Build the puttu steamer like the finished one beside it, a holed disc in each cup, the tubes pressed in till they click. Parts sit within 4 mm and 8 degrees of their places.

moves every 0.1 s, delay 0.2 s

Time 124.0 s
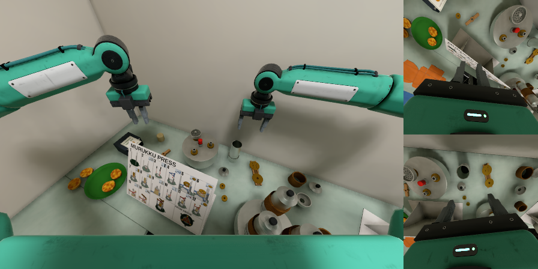C547 R549605354500600500598500481081e628544306 L442585343500600500600500507027e361548302 E500547

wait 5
R499500499
hold
R500499499
hold
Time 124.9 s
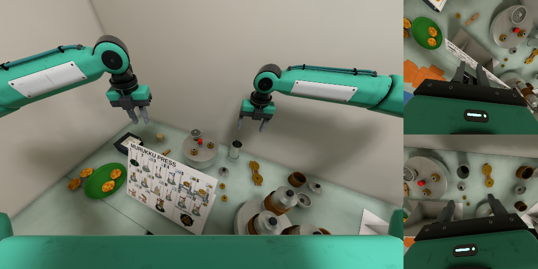C547 R548605354500600500598499481081e628544307 L442585343500600500600500507027e361548302 E500547

B500499500
B498493496
B494483488
B490471480
B487460473
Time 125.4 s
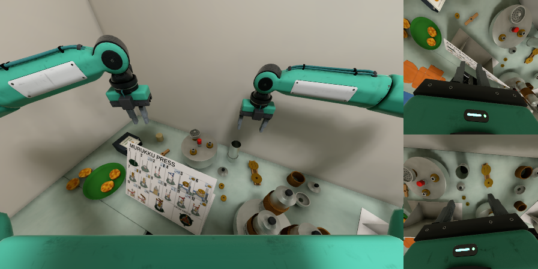C547 R549605354501600500598499481081e628544307 L443585343500600500600500507027e362548301 E500547

B484451467
B481446462
B480442460
B480442460
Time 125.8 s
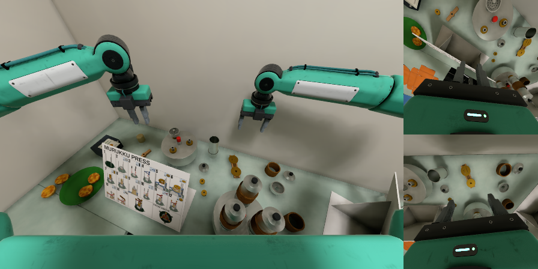C547 R549605354500600500598500481081e628544306 L443585342500600500600500507027e362547301 E500547

B481444461
B482449464
B485455469
B488464475
